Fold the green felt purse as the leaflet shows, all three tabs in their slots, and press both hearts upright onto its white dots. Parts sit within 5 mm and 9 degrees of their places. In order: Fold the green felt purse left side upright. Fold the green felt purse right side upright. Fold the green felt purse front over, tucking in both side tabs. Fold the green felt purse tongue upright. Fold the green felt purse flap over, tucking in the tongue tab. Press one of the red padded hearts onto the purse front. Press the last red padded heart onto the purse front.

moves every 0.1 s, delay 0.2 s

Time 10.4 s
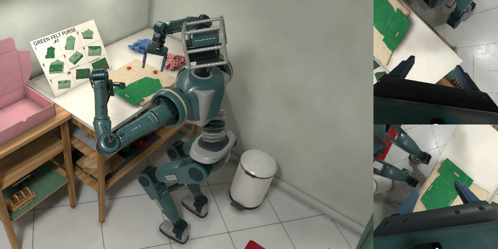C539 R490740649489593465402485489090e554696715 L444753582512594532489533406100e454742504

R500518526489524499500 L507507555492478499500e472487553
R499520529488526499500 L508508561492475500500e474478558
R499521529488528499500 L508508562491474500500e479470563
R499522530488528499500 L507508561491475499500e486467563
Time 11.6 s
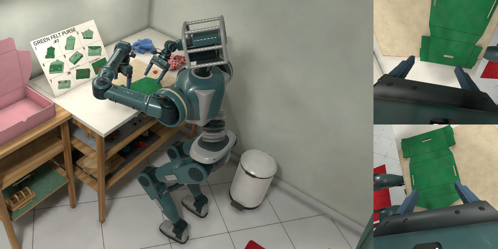C539 R489773674459579454426500567090e581717725 L451768647499600500572500431100e438725574

hold
L500501500
hold
hold
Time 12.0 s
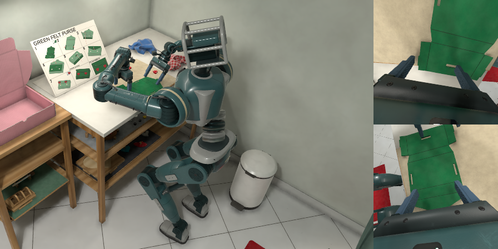C539 R489774674459579454426500567090e581718725 L451776648500600500573500432100e438729575

hold
R501506498 L498506499500499500500
R501512497 L497511497
R501513498 L499510497
R501509499 L502506497
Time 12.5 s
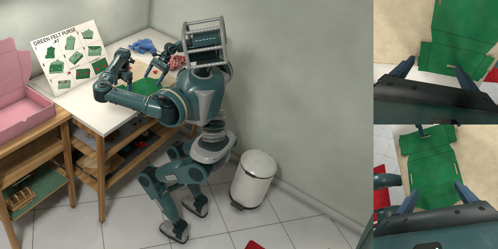C539 R489776674459579454426500567090e581718725 L450778648500600500574500433100e438730575

R500506500 L503502497
R500505500 L503501496
R500505500 L503499497
L503497497
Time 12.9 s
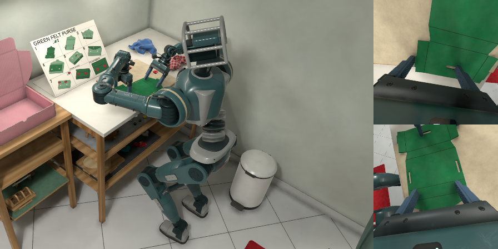C539 R489779673459578454426500567090e580720725 L451780647500600500574500433100e437731574

R500505500501500500500 L504495497
L505494497
L507494495
L509495493
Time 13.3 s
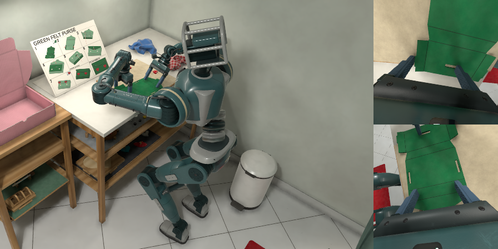C539 R489779673459578453425501566090e580720725 L452778645499600501574501433101e437731573

L511498491
L511501490
L509503491
L507505493
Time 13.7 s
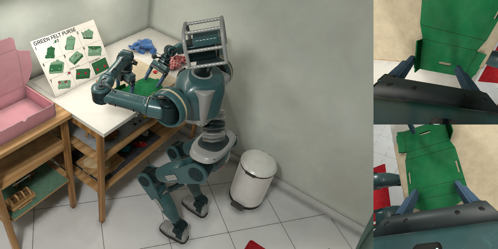C539 R489779673459578453425501566090e580720725 L455776643499600501574501433100e437730571

L506508495
L504509497
L501507499
L499505500
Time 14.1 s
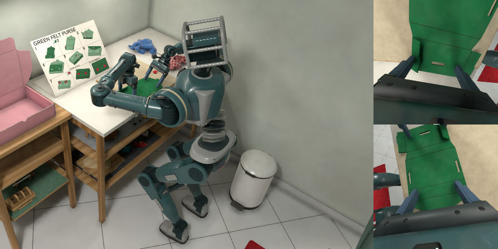C539 R489779673459578453425501566090e580720725 L459779640500600500574501433100e436731569

L499503500
hold
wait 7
L501496497499499500500
L504489494499498500500
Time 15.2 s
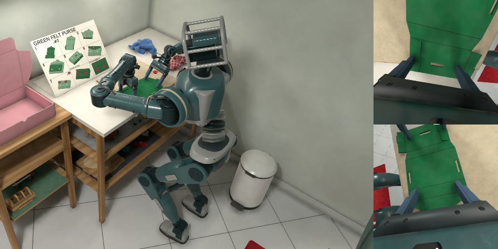C539 R489779673459578453425501567090e580720725 L459780640500600501574501433100e436732569

L510488490e498490494
L515492486e498492492
L516499485
L516504485500500499500
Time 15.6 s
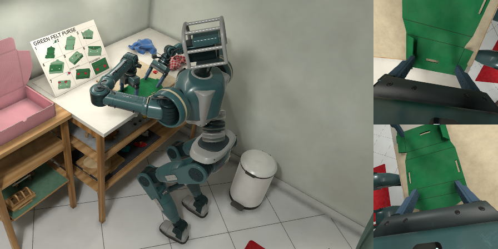C539 R489779673459578453425501567090e580720725 L461776637500600500575500434100e436730567

L512508489
L506509495
L501508499
L498506502
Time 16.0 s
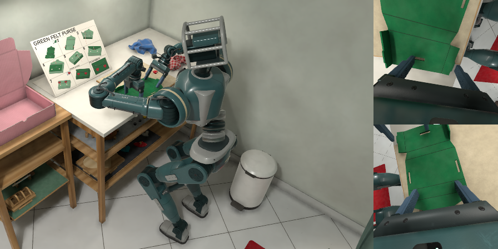C539 R489779673459578453425501567090e580720725 L468778631500600500575500434100e436731564

L496503504
L496501504
L497498503
L497496503
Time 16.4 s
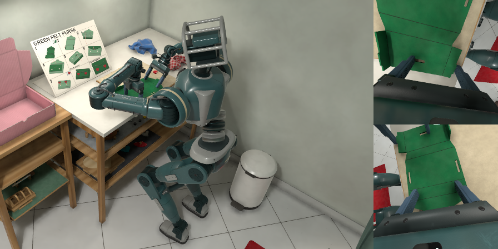C539 R489779673459578453425501567090e580720725 L467780632500600500575500434101e436732564

L496494504
L495493504
L494494506
L492496507
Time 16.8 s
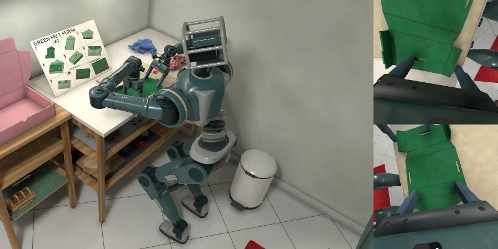C539 R489779673459578454426500567090e580720725 L466778632501600500575499434101e436731565

L490497510
L489499511
L489503510
L491507508
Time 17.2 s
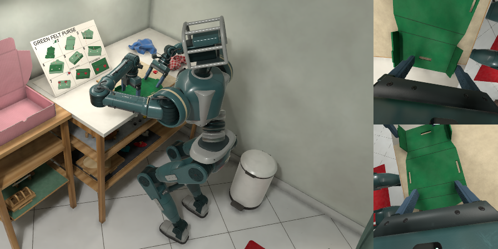C539 R489779673459578454426501567090e580720725 L463776635501600500575499434100e436730566

L494508506
L497509503
L498507502
L499505501
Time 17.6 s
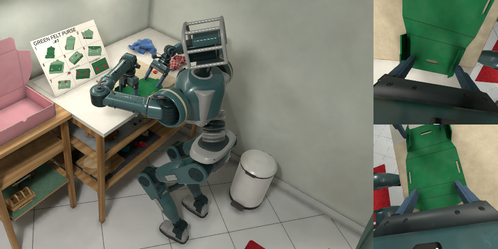C539 R489779673459578454426501567090e580720725 L460778638501600500575499434100e436731568

hold
hold
hold
L500502500
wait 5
L500490501503501498460
L500479500506501495460
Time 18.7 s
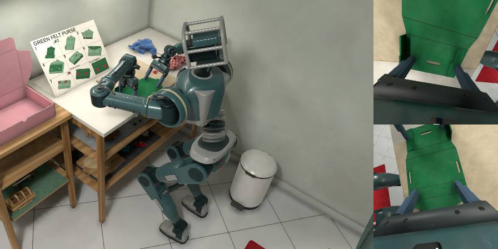C539 R489779673459578454426501567090e580720725 L460779638501600500575499434100e436732568

L503478494509501492460
L506483486511501490460
L509490479511501489460
L511497476511500489460
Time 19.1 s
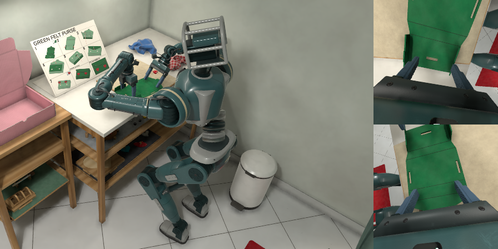C539 R489779673459578453426501567090e580720725 L461772637509599510574500433076e435731563

L512501477511500488461
L511503479510500488500
L508509488506500490500e505507471
L506514497502500492500e503506487
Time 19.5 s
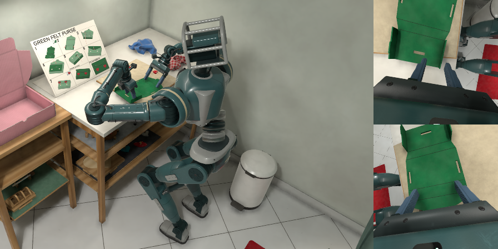C539 R489779673459578454426501567090e580720725 L466770627525593527574500433040e436736543

L504515503500500494500e502510500
L503514503499500495500e501509501
L501508502e500504501
L500503501
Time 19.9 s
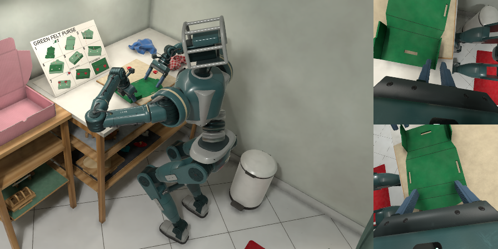C539 R489779673459578453426501567090e580720725 L468776625535588531574494433024e438740536

hold
L499500500500500500476
hold
hold
hold
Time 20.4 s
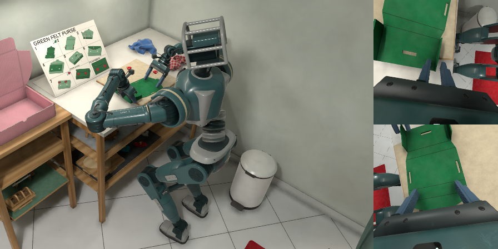C539 R489779673459578453426501567090e580720725 L469777626536588531574493433022e438741536

hold
hold
L500500500499500500500
L501498501497500503500
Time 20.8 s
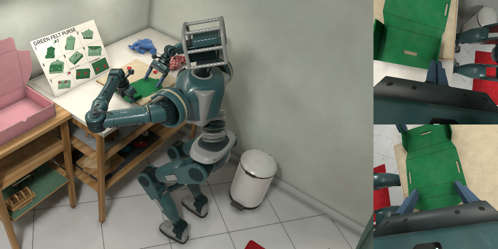C539 R489779673459578453426501567090e580720725 L468777626536588531574493433002e438741536

L501495501494500506500
L502493502490500510500
L502491503487500512500
L503490504486500513500
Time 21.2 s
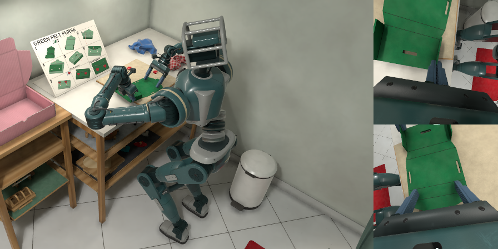C539 R489779673459578453426501567090e580720725 L469775626530592525574493433002e437739539

L504490504486500513500
L504491505487500513500
L505492505487500513500e505476539
L506492506487501513500e509460537
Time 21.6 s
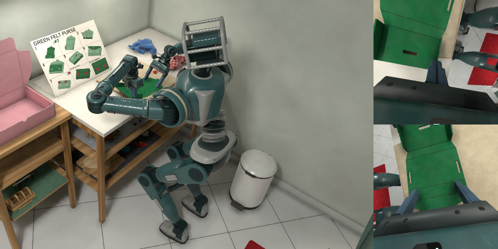C539 R489779673459578453426501567090e580720725 L470771627512599503576493435002e435731556

L507493507486501513500e518436537
L506494507487500513500e528429535
L506494507488500513500e534440535
L505495506488500512500e534458534
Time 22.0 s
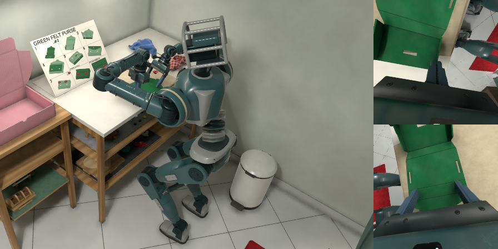C539 R489779673459578453425501567090e580720725 L472767630492598481576494436002e439713573

L505496506490500511500e531473530
L504498505492500508500e524484523
L503499503495500505520e516489514
L499501500501500499500e505490498
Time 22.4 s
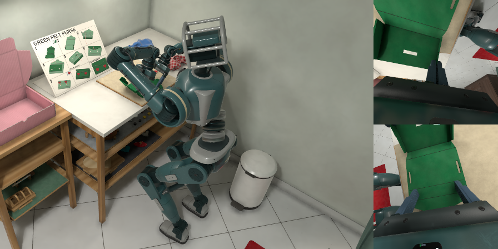C539 R489779673459578453425501567090e580720725 L475765632476590465577496436002e453693588

L495502497507500494500e495489481
L487500493510501492500e485493468
L480498490511502491500e478500459
L474497487512502490500e475505449
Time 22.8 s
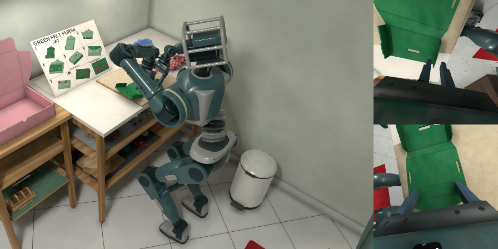C539 R489779673459578453426501567090e580720725 L474765632477591466577496437022e456688588

L471496487513502490500
L471500490514502490500
L473505495514502489478
L476515504513501489500
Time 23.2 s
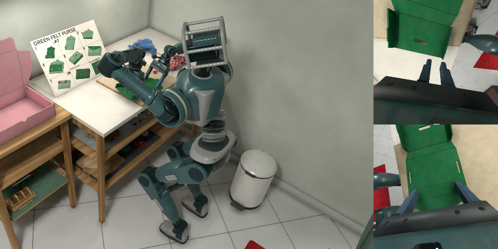C539 R489779673459578453426501567090e580720725 L462764626491599488575498434022e447690567

L479522511512500489500
L484522513510500490500
L488518511508500493500
L494510507504500497500
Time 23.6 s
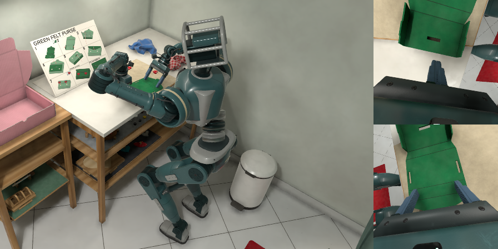C539 R489779673459578453426501567090e580720725 L453770628507599507574500433000e440701552

L498503503501500499500
L500500501
hold
hold
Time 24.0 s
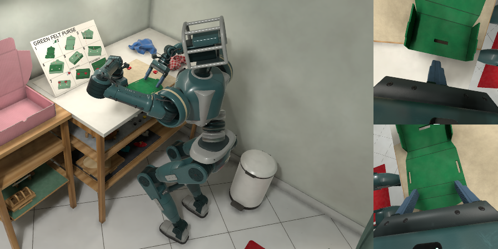C539 R489779673459578453426501567090e580720725 L450774630512598513574500433000e438706550

L504504504502500498500
L508506509504500496500
L507503509505500495500
L505496507505500495500
L507490507506500494500
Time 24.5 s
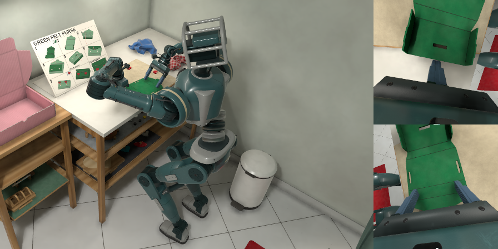C539 R489779673459578453426501567090e580720725 L452776633515597517574500433000e438708550

L509486509507500493500e500500494
L512484512507500493500
L515483515508500492500
L518484519510500490500
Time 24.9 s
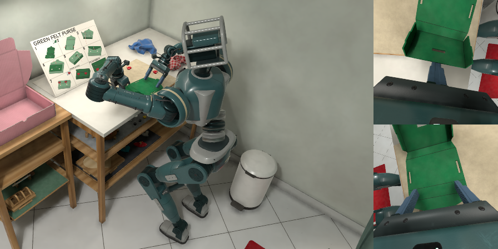C539 R489779673459578453426501567090e580720725 L455771636524594526574500433000e438709548

L519486520511500489500
L520490521512500488500
L521493521513500487500
L521498522513500487500
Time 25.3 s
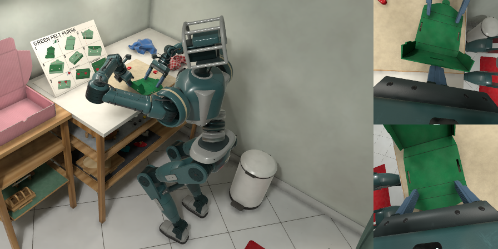C539 R489779673459578453426501567090e580720725 L463764644536584540574500433000e437711548

L521502522513501487500e497521505
L520506521514501487500
L518508519513500488500
L515509515508500492500
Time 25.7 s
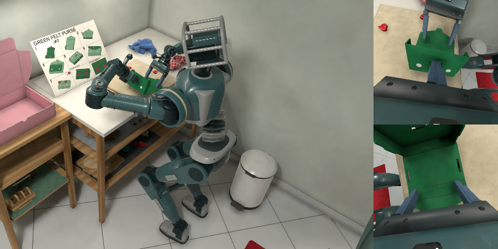C539 R489779673459578453426501567090e580720725 L472763654551566555574500432000e435720550

L513509513504500496500
L513508514
L514506514
L512505512
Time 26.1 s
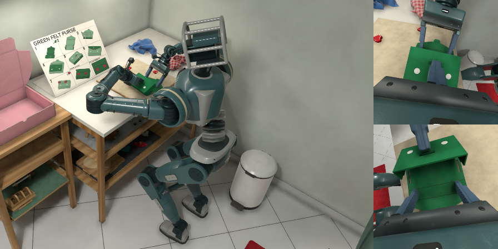C539 R489779673459578453426501567090e580720725 L478767661556555562574500433000e435729553

L508504509
L503503504
L500503501
L499502500
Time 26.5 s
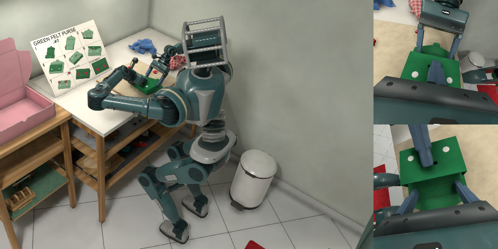C539 R489779673459578453426501567090e580720725 L482769665556555562574500433000e435730559

hold
L499500500
hold
hold
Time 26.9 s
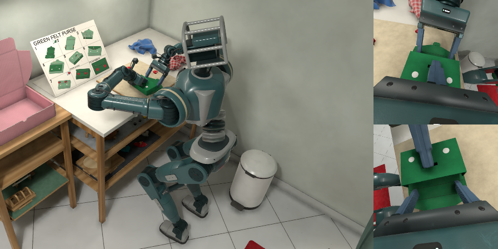C539 R489779673459578453426501567090e580720725 L482769665556555562574500433000e435730559

hold
L499503500
L499505500
L499506501500499500500
R500504501502500499460 L499507501
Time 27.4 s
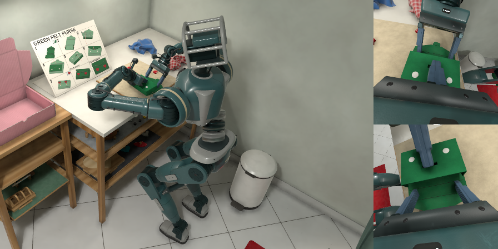C539 R489779673459578453426501567090e580720725 L482770665556555562574500433000e435730559

R501499501506500495460 L500506500
R502494503511500491460 L500504500
R505489507515500486460 L500503500
R511489512519500483460 L499501499
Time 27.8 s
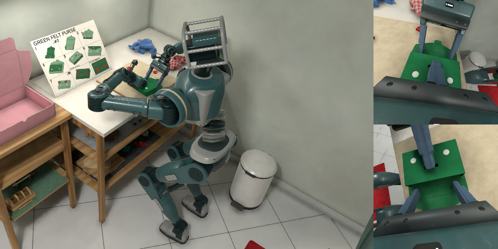C539 R490778673461581456426501567078e579718725 L482772665556554562574500433000e435732559

R515494516521500481460e476469492 L498494498
R519498520521501480460e476471490 L495488495500500499500
R521499521521501480460e475475489 L490489490505500495500
R520499521521500480467e473478488 L486496485508500492500
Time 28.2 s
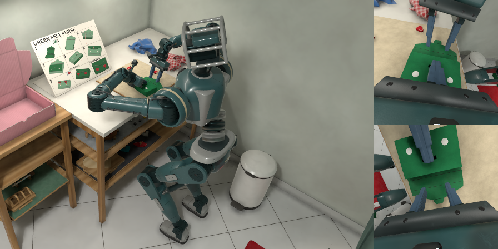C539 R493775677479595477425500567046e569707723 L482772665556554562574500433000e435731558

R516502517520500480500e468482486 L486501485508500492500
R512505512519500482500e464486484 L490501489507501494500
R506506507515500486500 L494501494
R502506502510500491500 L498500498501500499500
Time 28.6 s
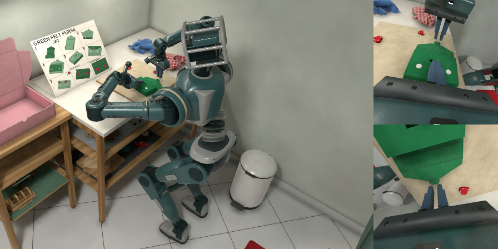C539 R502775687511599512426500567006e558697717 L476768659560543567575500433000e436739549

R501504500505500495500
hold
hold
hold
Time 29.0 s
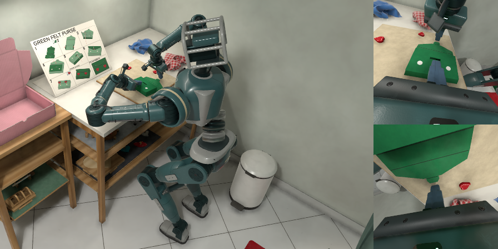C539 R504777689525592528426500567000e547695712 L475769658562539568574500433000e436742546

hold
R500503500 L500504500
R500506499499501501500 L500508500
R499505498 L500508500
R498503498 L500505500
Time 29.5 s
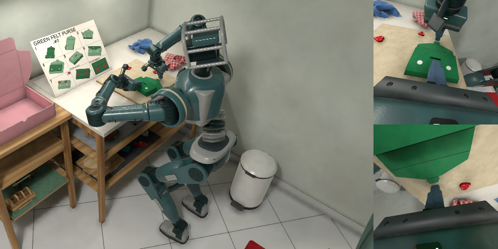C539 R504777689525593528426500567000e546695712 L475770658562539568574500433000e436742546

R498501498 L500503500
R498500498
R497498498496500503500
R497498498493500507500
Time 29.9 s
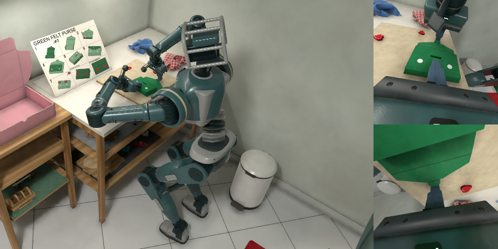C539 R503779688525593527426500568000e545696712 L475771658561539569574500433000e437743546

R497498497490500510500
R496498497488499512500
R496498497487500513500
R496498496487500513500
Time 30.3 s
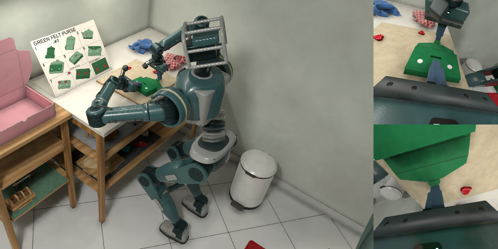C539 R502778687515598516426500568000e552698715 L475771658562539569574500433000e437743546

R495499496487500512500
R495501495489500511500
R495502495492500508500e513506503
R494502494495499504500e503502501
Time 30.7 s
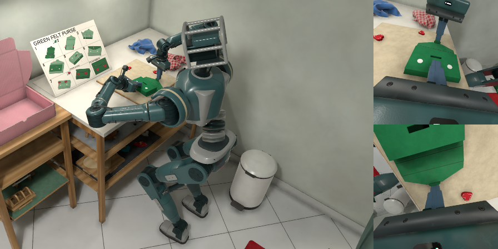C539 R500777685496600496427500568000e565703721 L475771658562539569574500433000e437743546

R494503494
R494505493499500500500
R495504494
R496503497
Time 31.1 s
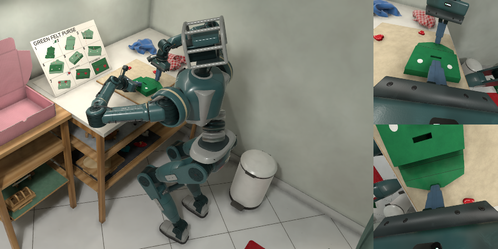C539 R498778682491599490426500567000e568705722 L475771658562539569574500433000e437743546

R498502499
hold
R500501500
hold
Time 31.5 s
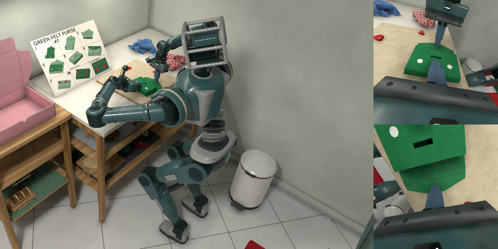C539 R497779681491599490426500567000e565705722 L475771658562539569574500433000e437743546

hold
hold
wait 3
R500498500
R500489500
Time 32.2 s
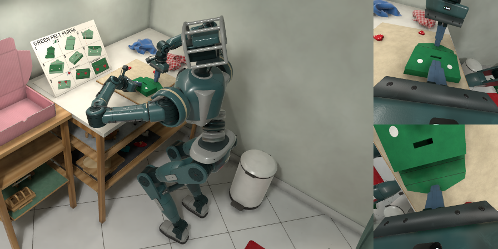C539 R497779681491599490426500567000e565705722 L475771658562539569574500433000e437743546

R502480503
R509485510
R515496516
R513509513
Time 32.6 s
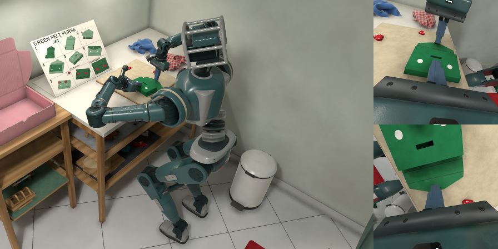C539 R497775681491599490426500567000e567704721 L475771658562539569574500433000e437743546

R505516506
R501512502
R500504500
hold
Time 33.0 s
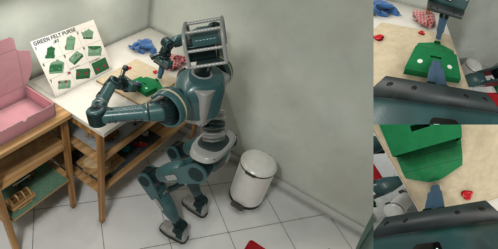C539 R502777686491599489426500567000e573707723 L475771658562539569574500433000e437743546

hold
hold
R499504499504500497500e488492497
R498507498507500494500
R497506498
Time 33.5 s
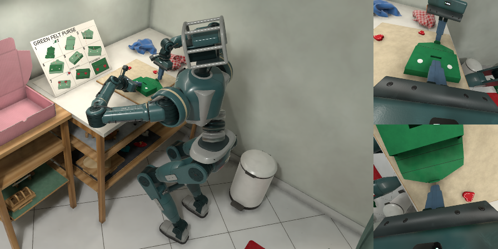C539 R502778686491599490426500567000e573708723 L475771658562539569574500433000e437743546

R498504498
R498502498
R498500498499500501500
R498498499496500504500
